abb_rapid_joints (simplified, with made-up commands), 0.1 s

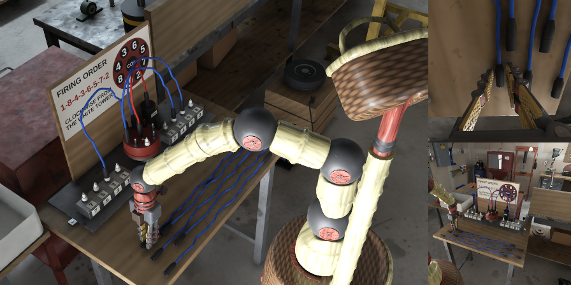R joints -5 2 62 73 6 42 -73, 583 73 23, 3 7 -100, -96 28 -1, 25. Torso joints 170. Base. Camera 52 937 1440, 23 -67 -70, -95 -32 0
MoveAbsJ [-5.5,1.5,61.5,72.6,5.8,42.3,-72.7], v10, fine, tool0;
g_MoveTo 24.8;
Set_torso [169.9];
Set_base [0.0,0.0,0.0];

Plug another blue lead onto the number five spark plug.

MoveAbsJ [-5.6,1.5,61.5,72.6,5.8,42.3,-72.6], v10, fine, tool0;
g_MoveTo 0.4;
Set_base [0.1,0.0,0.0];
